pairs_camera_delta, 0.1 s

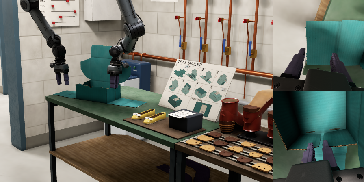R -135 -30 2390, -6 99 12, 48 -7 88, 21. L -481 -54 2588, 8 97 21, 79 6 -61, 60. Base. Camera 1405, 1 -97 -23

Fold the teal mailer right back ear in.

R: position x=-1 y=+7 z=+0 rotation rx=+0.1 ry=+0.1 rz=+0.0 grip=+2 | L: position x=-11 y=+32 z=+11 rotation rx=-1.4 ry=-9.7 rz=-0.5 | base forward=+0 left=+0 turn_left=+0.0
